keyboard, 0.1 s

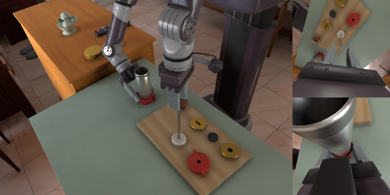R -78 646 665, 52 64 -56, -74 1 -67, 67. L 39 453 434, 0 100 -1, -51 -1 -86, 36. Base. Camera 1452, -8 71 70, 99 11 0

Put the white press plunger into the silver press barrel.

R> x9 L> d1 f10
